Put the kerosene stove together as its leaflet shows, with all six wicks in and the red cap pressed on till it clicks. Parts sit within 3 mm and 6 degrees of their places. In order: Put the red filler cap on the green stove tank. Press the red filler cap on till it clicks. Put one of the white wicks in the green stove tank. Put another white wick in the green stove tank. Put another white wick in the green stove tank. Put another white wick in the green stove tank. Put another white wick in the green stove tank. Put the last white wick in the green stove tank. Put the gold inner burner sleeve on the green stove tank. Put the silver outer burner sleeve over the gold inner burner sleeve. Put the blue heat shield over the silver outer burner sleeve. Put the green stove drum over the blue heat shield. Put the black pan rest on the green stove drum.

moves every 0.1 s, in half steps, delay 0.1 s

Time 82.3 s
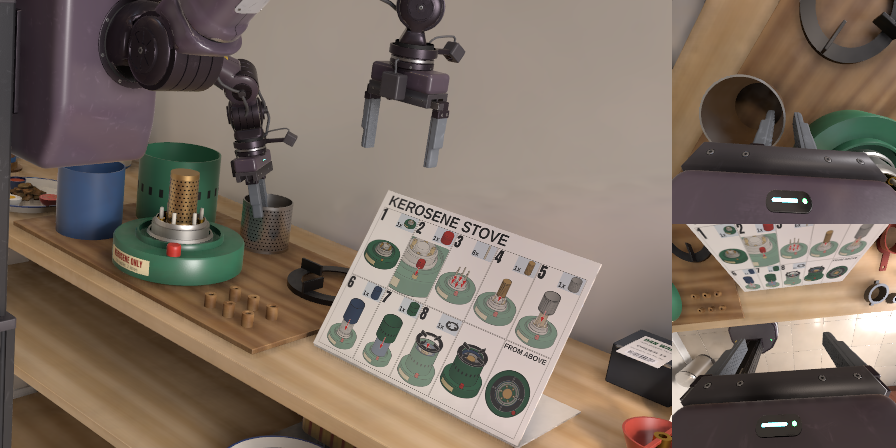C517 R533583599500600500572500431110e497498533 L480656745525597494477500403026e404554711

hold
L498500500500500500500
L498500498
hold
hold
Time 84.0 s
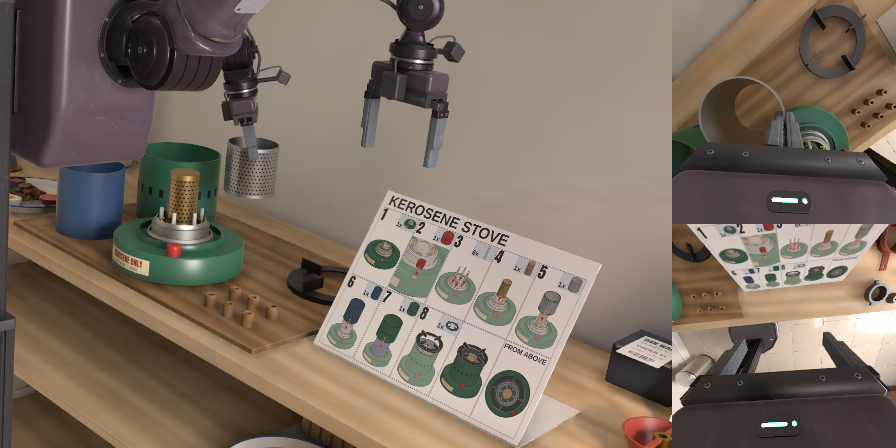C517 R533583599500600500572500431110e497498534 L472622735526596503507501400003e385537716

L453426437500472502500
L447430432500472502500e456470496
L446434428498472500500e459468492
L444442425500472500500e462458486
L444454425500474502500e470450482
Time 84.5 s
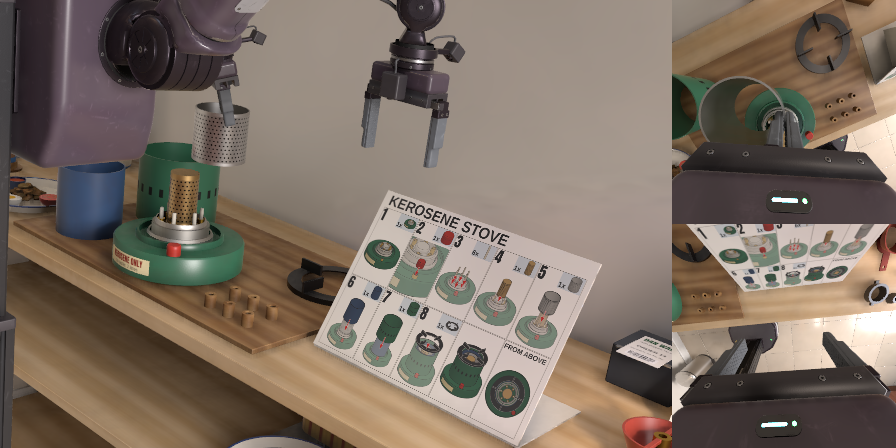C517 R533583599500600500572500431110e497498534 L458601715524596510536501407003e368526714

L451478432500478502500e480462485
L459504446498482502500e489488494
L475528466498484502500e499506504
L486540484500486500500e511512506
L493528495
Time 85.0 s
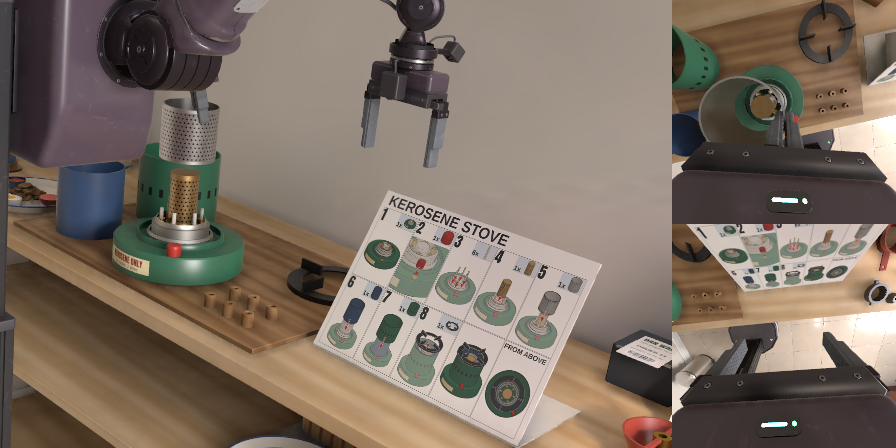C517 R533583599500600500572500431110e497498534 L450602703522597514551501414003e364522713

hold
hold
hold
L498498498
hold
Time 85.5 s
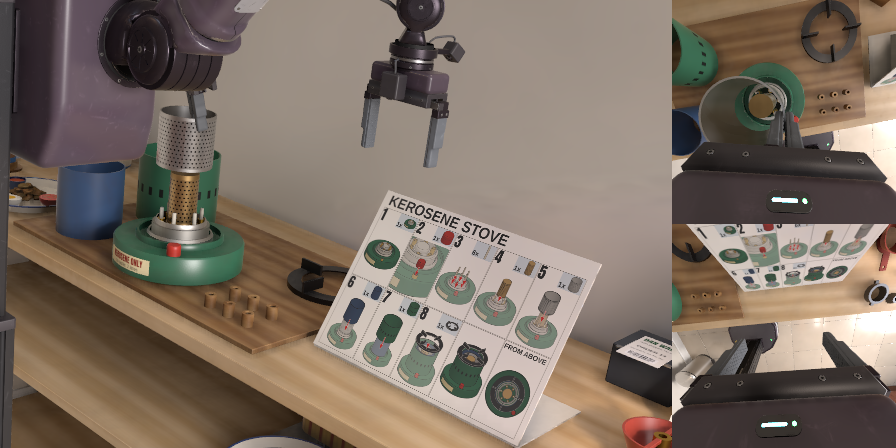C517 R533583599500600500572500431110e497498534 L449605702522597514552501415003e365523713

hold
hold
hold
hold
L498518500498500498500
L498540500
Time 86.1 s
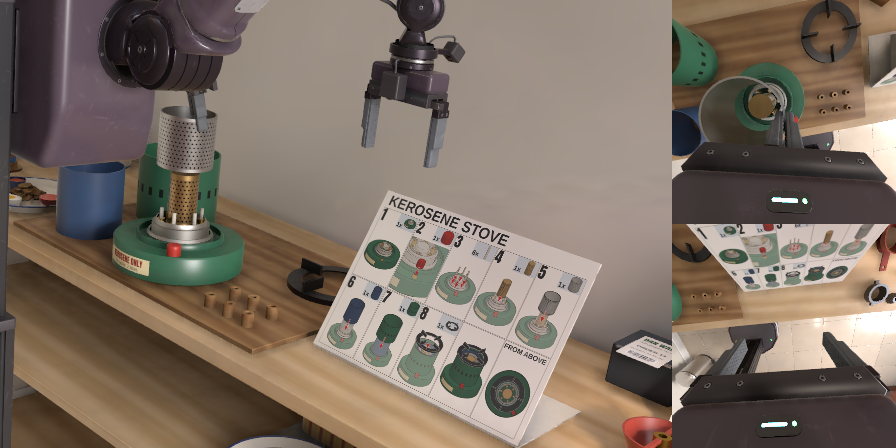C517 R533583599500600500572500431110e497498534 L449605702522597514552501415003e365523713

L498562502498500498500
L500578502
L498582500e519532511
L496576497e523526507
L496556497
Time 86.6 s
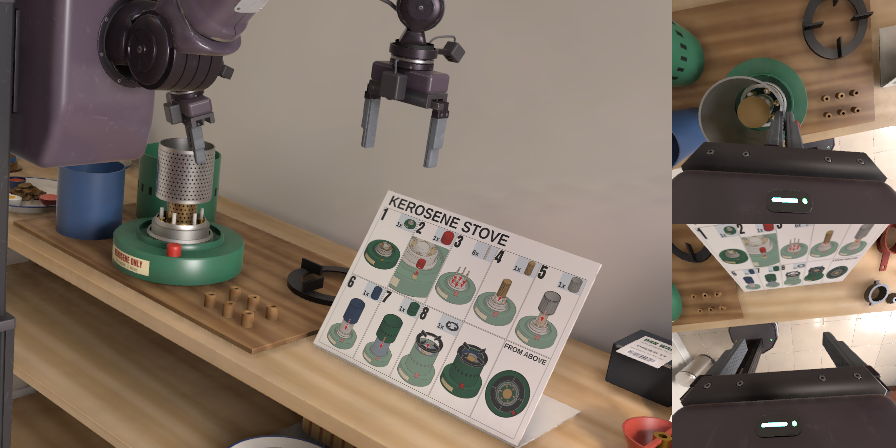C517 R533583600500600500572500431110e497498534 L450625703523596513552499415003e368532716

L498536498
L498524498
L496518499
L498510500
hold
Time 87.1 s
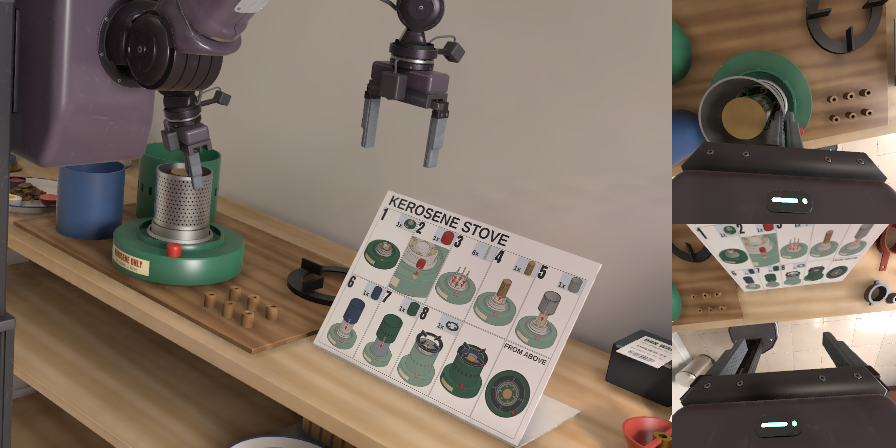C517 R533583599500600500572500431110e497498534 L450634703523596513552499415003e370535717

hold
hold
L496500499500498500511
hold
hold
hold
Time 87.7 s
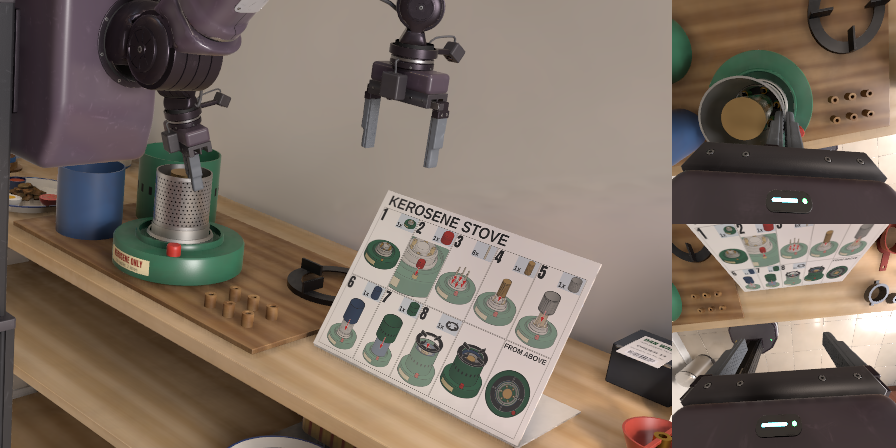C517 R533583599500600500572500431110e497498534 L449634703523596513553499415003e371535717

hold
hold
L498486500
L498462500
L493450505500498500512
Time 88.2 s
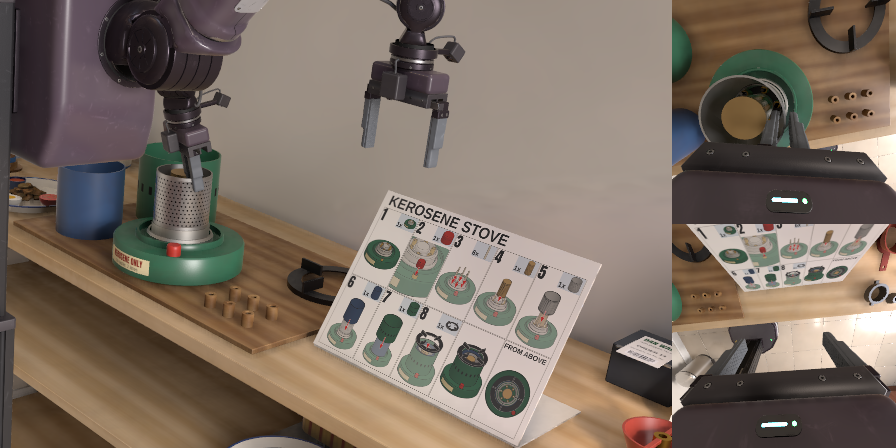C517 R533583599500600500572500431110e497498534 L449632703523597513553499415014e369534717

L482454514498492502500
L465466533495482505500
L443480557495472507500
L427490572495468509500e447502492
L420498577493466509500e447506490
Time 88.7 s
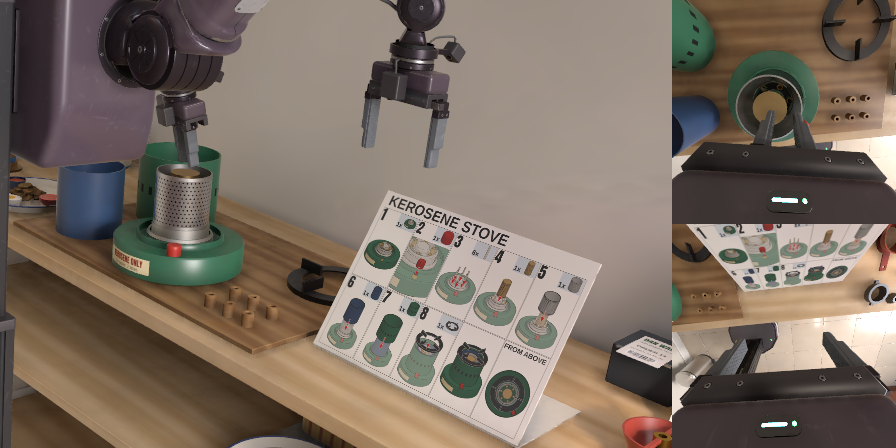C517 R533583599500600500572500431110e497498534 L440623712517598513566499425026e358533715

L420500577491464509500e449512491
L420504575491464509500e455516491
L423508574491466509500e465516493
L425512574491466507500e473516494
L427520570491466507500e480512495
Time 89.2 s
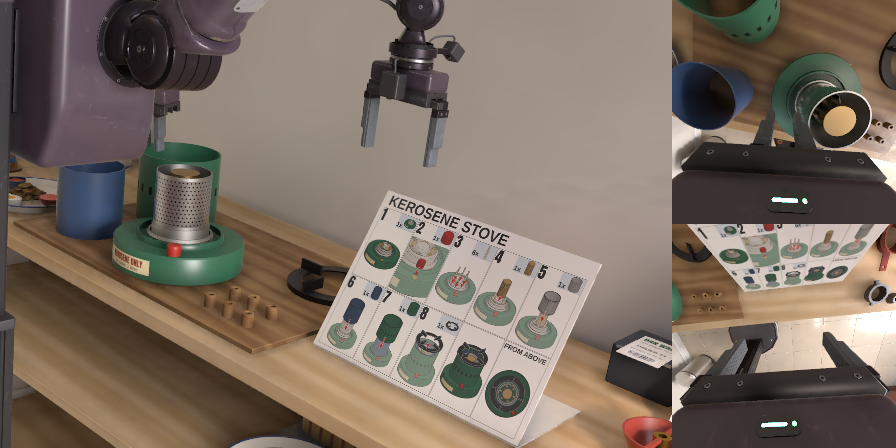C517 R533583599500600500572500431110e497498534 L421624731506599508585499448026e346536713

L428530566491466507500e492514499
L444536553493470505500e502512502
L465540531493476503500
L484532514496486501500
hold
